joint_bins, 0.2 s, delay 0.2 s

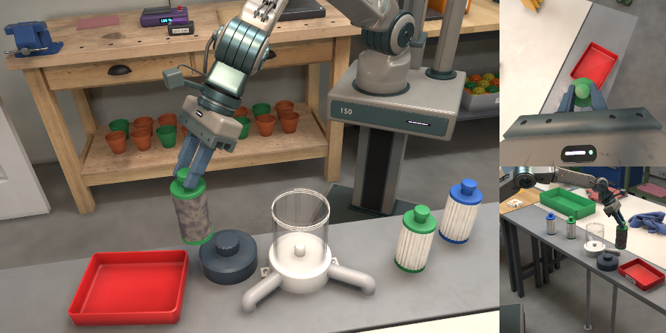R joints 26 50 33 64 -52 47 -134, 804 -162 261, 49 -27 -83, -46 -89 2, 27. Torso joints 495. Camera 1222 202 650, -71 -41 -57, -46 89 -6

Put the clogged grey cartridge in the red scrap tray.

124 147 125 99 129 135 123 40 128
